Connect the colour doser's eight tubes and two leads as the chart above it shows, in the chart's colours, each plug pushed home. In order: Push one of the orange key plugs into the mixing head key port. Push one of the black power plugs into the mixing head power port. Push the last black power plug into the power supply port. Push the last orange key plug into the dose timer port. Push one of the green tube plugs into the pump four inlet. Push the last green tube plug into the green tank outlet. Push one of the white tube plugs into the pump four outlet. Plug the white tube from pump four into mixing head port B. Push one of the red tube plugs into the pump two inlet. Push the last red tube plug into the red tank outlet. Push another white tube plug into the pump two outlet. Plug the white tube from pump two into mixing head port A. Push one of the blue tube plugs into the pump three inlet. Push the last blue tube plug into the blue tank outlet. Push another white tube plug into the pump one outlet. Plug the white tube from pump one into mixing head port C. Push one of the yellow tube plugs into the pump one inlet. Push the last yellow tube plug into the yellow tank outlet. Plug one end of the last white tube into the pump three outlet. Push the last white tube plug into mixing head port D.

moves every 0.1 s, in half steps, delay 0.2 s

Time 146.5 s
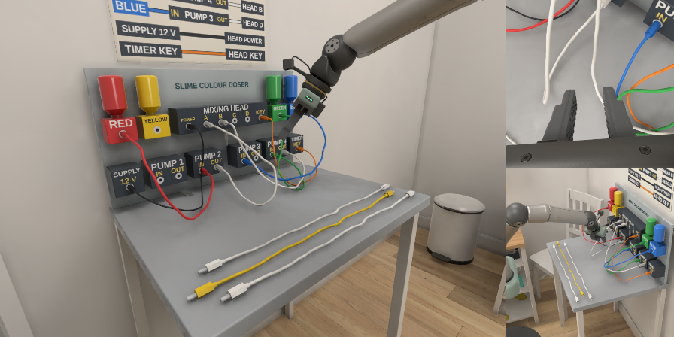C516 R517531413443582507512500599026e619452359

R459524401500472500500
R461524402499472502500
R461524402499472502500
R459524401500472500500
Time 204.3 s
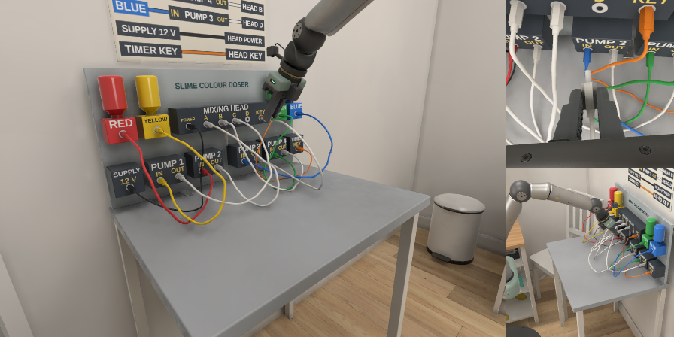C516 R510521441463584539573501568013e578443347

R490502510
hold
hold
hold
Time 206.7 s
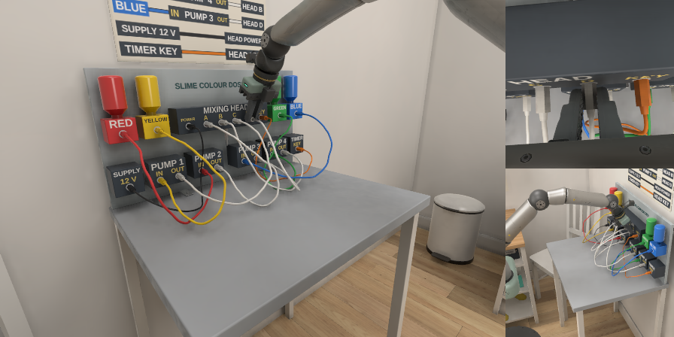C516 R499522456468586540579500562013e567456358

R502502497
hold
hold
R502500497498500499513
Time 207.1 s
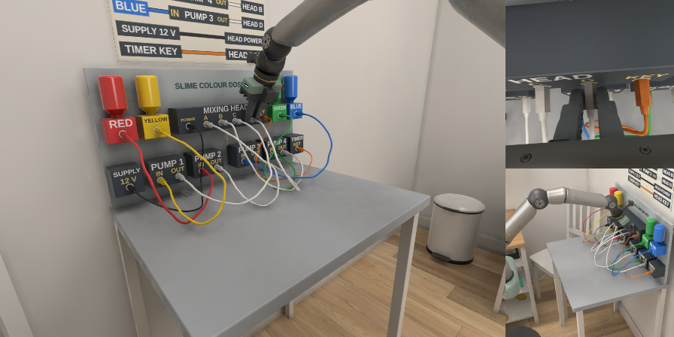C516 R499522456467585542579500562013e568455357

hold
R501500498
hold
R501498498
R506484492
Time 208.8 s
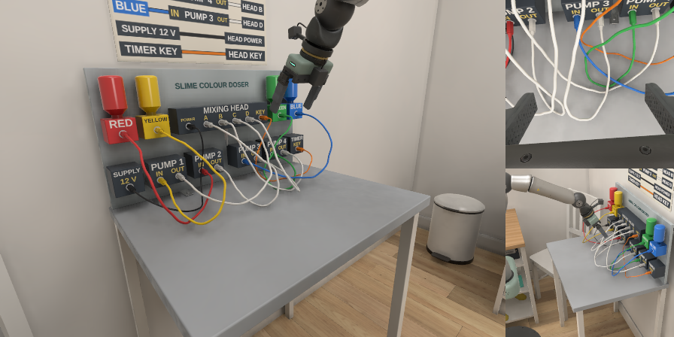C516 R529512418469586540579500562110e589429321

R556498427498502499500
R547498440
R534498458
R518500478
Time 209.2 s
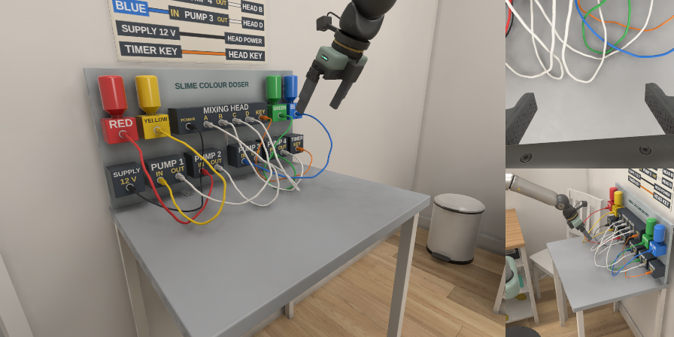C516 R541512402469586541579500561110e595426303

R506500492
hold
R499500502498500499500
hold
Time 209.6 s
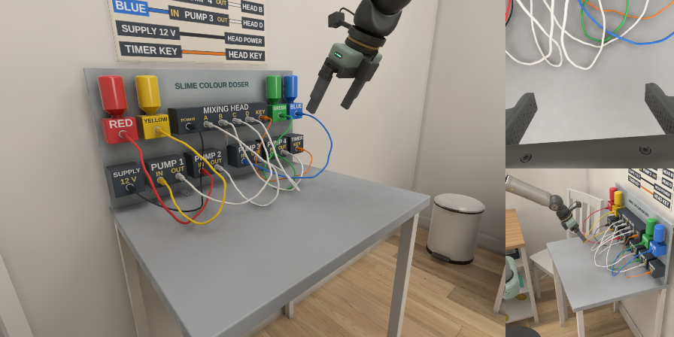C516 R543512399469586540579500561110e595426299

R500500500
hold
hold
hold
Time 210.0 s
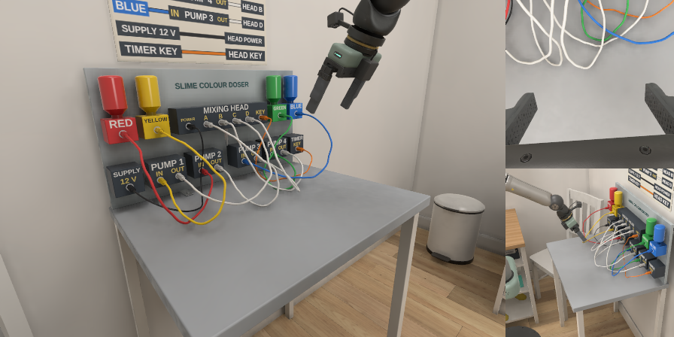C516 R543512399470587540579500561110e595426300

hold
hold
hold
hold
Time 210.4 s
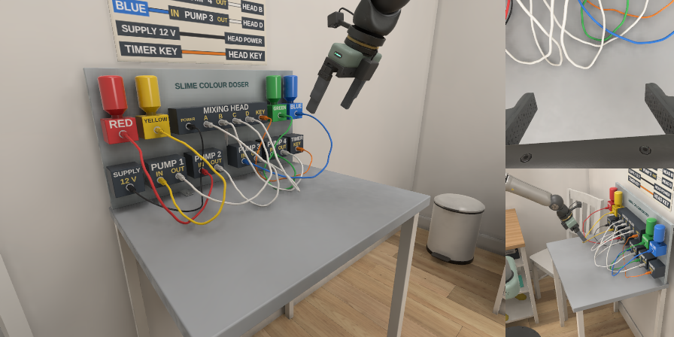C516 R543512399470587540579500561110e595426300

hold
hold
hold
hold
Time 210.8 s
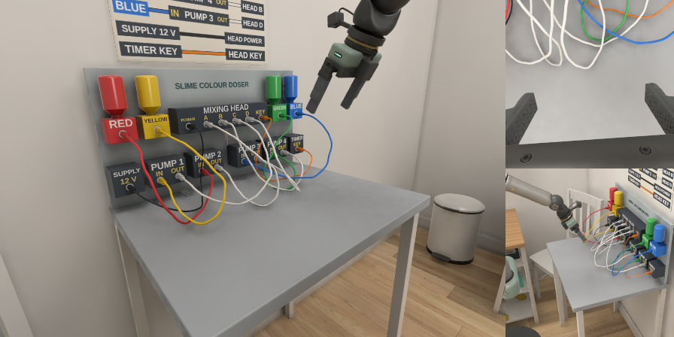C516 R543512399470587540579500561110e595426300

done
